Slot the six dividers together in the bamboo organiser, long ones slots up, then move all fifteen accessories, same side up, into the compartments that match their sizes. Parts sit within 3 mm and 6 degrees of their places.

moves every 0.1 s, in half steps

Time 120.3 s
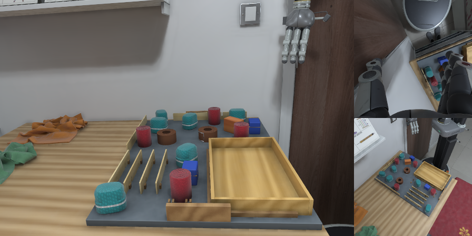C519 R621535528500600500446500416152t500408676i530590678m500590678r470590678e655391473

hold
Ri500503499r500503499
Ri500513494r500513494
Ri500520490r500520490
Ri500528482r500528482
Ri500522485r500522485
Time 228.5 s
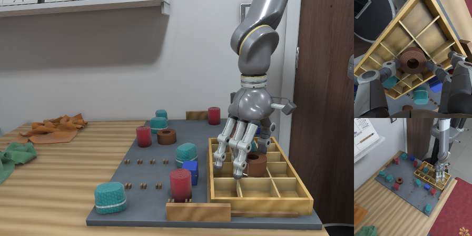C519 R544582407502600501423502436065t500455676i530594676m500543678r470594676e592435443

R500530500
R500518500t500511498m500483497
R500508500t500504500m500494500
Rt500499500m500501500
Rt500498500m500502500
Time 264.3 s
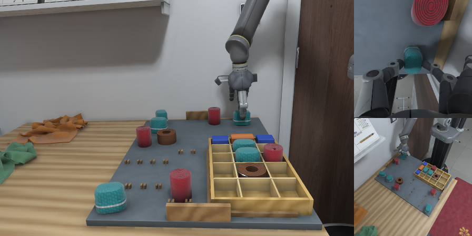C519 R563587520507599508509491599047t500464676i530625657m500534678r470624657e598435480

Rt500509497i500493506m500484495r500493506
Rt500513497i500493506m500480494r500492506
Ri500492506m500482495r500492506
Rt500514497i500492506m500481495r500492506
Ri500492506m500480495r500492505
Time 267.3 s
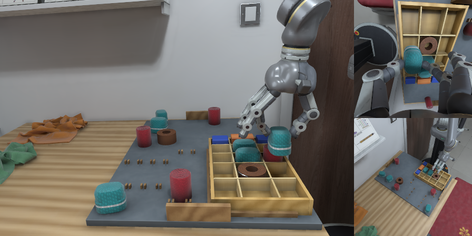C519 R562566408492599508401491510043t500466675i530595676m500532678r470595676e617418437

R501500466500492500500
R500500486
hold
hold
R500498500498500501500
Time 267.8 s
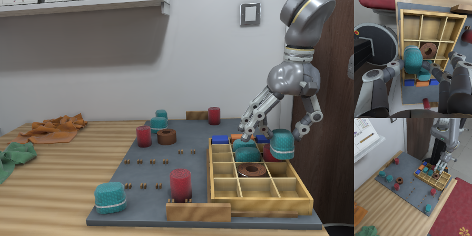C519 R562566404492599507401491508043t500466675i530595676m500532678r470595676e616419435

hold
hold
R501514502e486508505
R501530504e474516498
R499552506e466524482
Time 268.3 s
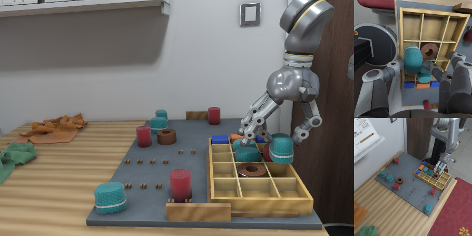C519 R562571405491599507401491508043t500466675i530595676m500532678r470595676e613420435

R501566502
R501566502
R500554500500500500500
R500536500
R500520500t500509498m500484496
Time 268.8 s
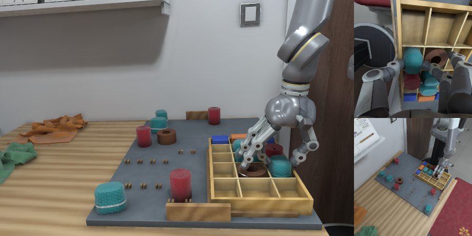C519 R562585405492599507401491508043t500466675i530595676m500532678r470595676e603428428

R500510500t500503500m500495499
Rt500499500m500501500
Rt500498500m500502500
Rt500497500m500503500
Rt500496500m500504500
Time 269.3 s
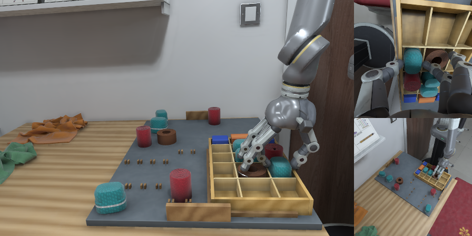C519 R562586405492599507401491508049t500463676i530595676m500535678r470595676e603429427

Rt500494500i500514493m500506500r500514492
Rt500496500i500517491m500504500r500517491
Ri500517490r500517490
Ri500515489r500516489
Ri500513490r500513490
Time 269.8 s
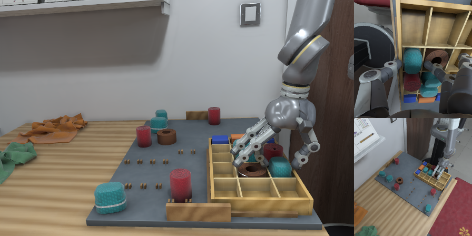C519 R562586405492599507401491508057t500459676i530614665m500539678r470614666e603429427

Ri500510492r500510492
Ri500506495r500506495
hold
hold
R498486501
R492470498500496500500t500497500m500503500
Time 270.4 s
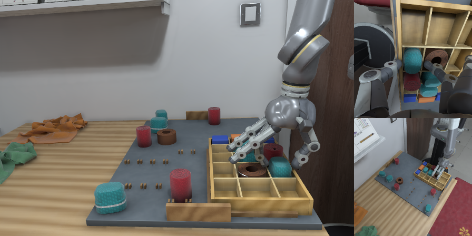C519 R562585405492599507401491508057t500459676i530624657m500539678r470625657e603428428

R473456497501490497500
R448454492501482497500
R420466487499468496500
R399482484500456493500
R392494485498450494500
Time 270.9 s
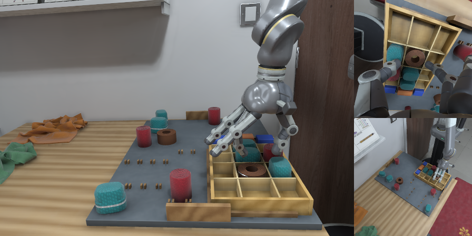C519 R545575402493600505402494483062t500456676i530624657m500542678r470625657e599430437

R392502485498446494500
R394504483497442495500
R393504482495442496500
R392504485496446498500
R397504484497450499500
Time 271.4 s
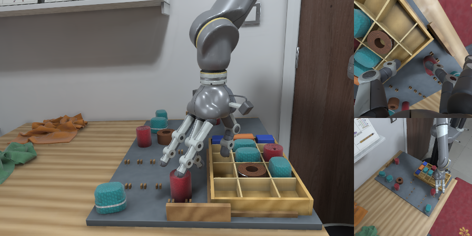C519 R515576398498600500424498435062t500456676i530624657m500542678r470625657e581448444

R409504485497460499500
R427506490498472501500
R454510493498484501500
R475512495498492501500
R489508498
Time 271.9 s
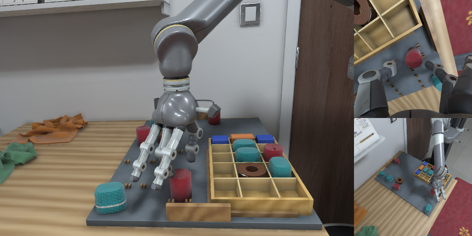C519 R498578395500600498441498419062t500456676i530624657m500542678r470625657e573463442

hold
hold
hold
R502508499499500503500
R501516497
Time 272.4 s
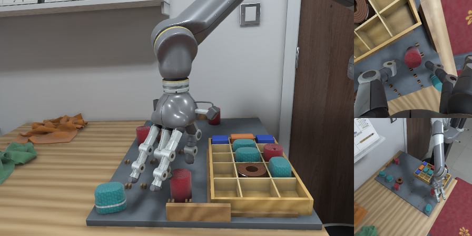C519 R497579395498600498442497418062t500456676i530624657m500542678r470625657e573463442

R501524497
R499526498
R500520500
R500512500t500504500m500496500
Rt500512500m500488500
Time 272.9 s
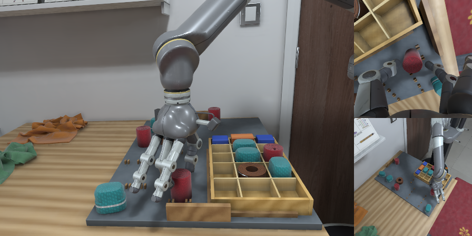C519 R497585395498600498442497418062t500456676i530624657m500542678r470625657e571466441

R500502500
Rt500502500m500497500
Rt500503499i500496503m500493498r500497503
Rt500508497i500493506m500485495r500493506
Rt500512497i500492506m500481495r500493506
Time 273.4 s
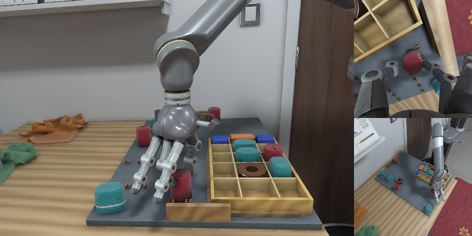C519 R497585395498600498442497418048t500463676i530621660m500534677r470622659e571467441

Ri500492506r500492506
Rt500514497i500492506m500480495r500492506
Ri500492505r500492506
Ri500492505r500492505
R501496502i500492505r500492505
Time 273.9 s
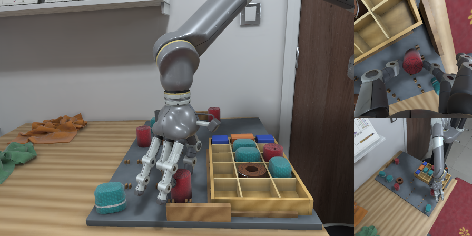C519 R497585395498600498442497418047t500463675i530609668m500533677r470610668e571467441

R501486502i500492505r500492505
R500468500i500492505r500492505
R502444503i500491504
R508426509e521454520
R524426525i500495502r500499500
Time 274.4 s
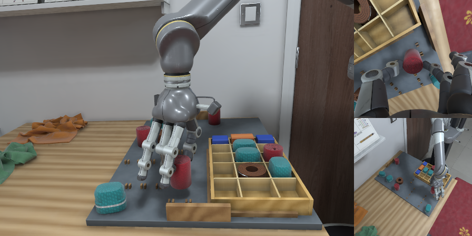C519 R497576395497600498442497419047t500464675i530598675m500533677r470600674e574459444

R541440542
R559462561500500500500
R572480577r500497501
R578492582
R579500579r500496502
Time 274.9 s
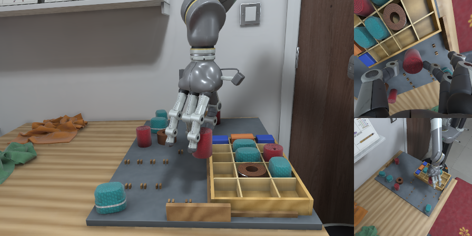C519 R515564413496600498442496418047t500464675i530595676m500533677r470598675e587440457

R567504566500500500500
R552504554
R535506537
R519506521
R508504509
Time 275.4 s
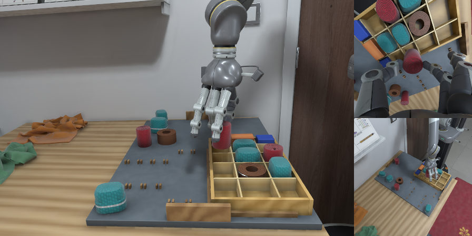C519 R528566426496600497442495418047t500464675i530594676m500533677r470595676e596432463

hold
hold
hold
R498512501
R498526501501500497500
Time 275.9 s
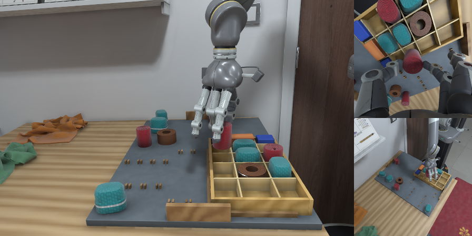C519 R528567426496600498442496418047t500464675i530594676m500533677r470595676e595432463

R500546500
R500560500
R500560500
R500548500
R500532500
